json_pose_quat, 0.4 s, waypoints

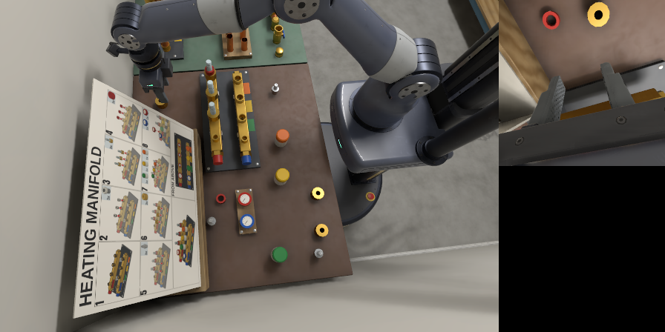R 674 -93 141, -2 0 -100, -6 -100 0, 46. Base. Camera 507 369 801, -6 -31 -95, -99 12 3
{"arm": {"position": [0.674, -0.093, 0.141], "rotation": [0.002, 0.999, -0.031, -0.008], "gripper": 0.046}, "base": [0.000, 0.000, 0.000]}

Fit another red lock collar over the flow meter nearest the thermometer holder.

{"arm": {"position": [0.735, -0.059, 0.050], "rotation": [0.001, 0.997, 0.081, -0.003]}}
